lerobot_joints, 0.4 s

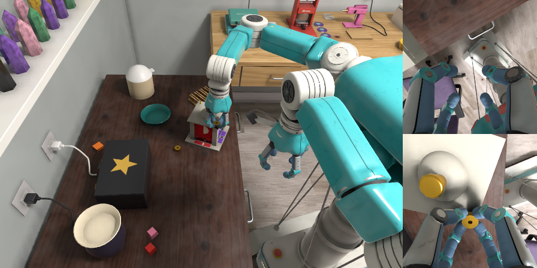R joints 57 77 -47 118 -91 94 121, 406 -337 125, 1 0 -100, -38 93 -1, 16, tips 0 -14 123, 14 0 123, 0 16 122, -15 0 122. L joints 107 22 -64 92 -75 99 5, 358 -42 262, 0 1 -100, 0 -100 -1, 49, tips 0 32 123, 31 0 123, 0 -31 123, -31 0 123. Torso joints 354. Camera 650 272 775, -20 -65 -73, -96 29 1
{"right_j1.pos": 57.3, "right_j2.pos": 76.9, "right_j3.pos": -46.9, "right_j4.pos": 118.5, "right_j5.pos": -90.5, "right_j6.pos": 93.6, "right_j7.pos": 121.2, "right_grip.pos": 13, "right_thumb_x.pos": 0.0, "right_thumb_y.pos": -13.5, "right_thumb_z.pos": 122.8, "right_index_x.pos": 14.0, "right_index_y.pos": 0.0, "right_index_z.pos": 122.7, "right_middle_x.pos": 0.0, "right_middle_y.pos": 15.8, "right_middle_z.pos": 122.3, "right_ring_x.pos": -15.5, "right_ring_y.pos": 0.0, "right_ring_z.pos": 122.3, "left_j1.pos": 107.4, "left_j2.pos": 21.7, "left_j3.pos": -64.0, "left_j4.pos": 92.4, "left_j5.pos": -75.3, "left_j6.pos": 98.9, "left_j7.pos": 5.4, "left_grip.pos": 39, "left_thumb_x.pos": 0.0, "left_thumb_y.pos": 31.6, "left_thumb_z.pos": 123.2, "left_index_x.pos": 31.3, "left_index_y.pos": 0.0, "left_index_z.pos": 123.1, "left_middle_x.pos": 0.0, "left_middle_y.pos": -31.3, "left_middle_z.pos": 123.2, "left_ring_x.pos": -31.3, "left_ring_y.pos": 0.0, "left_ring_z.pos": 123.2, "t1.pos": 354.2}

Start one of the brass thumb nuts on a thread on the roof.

{"right_j1.pos": 57.0, "right_j2.pos": 76.5, "right_j3.pos": -46.4, "right_j4.pos": 118.2, "right_j5.pos": -90.4, "right_j6.pos": 94.3, "right_j7.pos": 162.9, "right_grip.pos": 14, "right_thumb_x.pos": 0.0, "right_thumb_y.pos": -15.2, "right_thumb_z.pos": 122.9, "right_index_x.pos": 15.7, "right_index_y.pos": 0.0, "right_index_z.pos": 122.8, "right_middle_x.pos": 0.0, "right_middle_y.pos": 17.7, "right_middle_z.pos": 122.5, "right_ring_x.pos": -17.3, "right_ring_y.pos": 0.0, "right_ring_z.pos": 122.4, "left_j1.pos": 107.4, "left_j2.pos": 21.7, "left_j3.pos": -64.0, "left_j4.pos": 92.3, "left_j5.pos": -75.3, "left_j6.pos": 98.9, "left_j7.pos": 5.4, "left_grip.pos": 39, "left_thumb_x.pos": 0.0, "left_thumb_y.pos": 31.2, "left_thumb_z.pos": 122.8, "left_index_x.pos": 31.5, "left_index_y.pos": 0.0, "left_index_z.pos": 123.3, "left_middle_x.pos": 0.0, "left_middle_y.pos": -31.5, "left_middle_z.pos": 123.3, "left_ring_x.pos": -31.5, "left_ring_y.pos": 0.0, "left_ring_z.pos": 123.3, "t1.pos": 354.1}
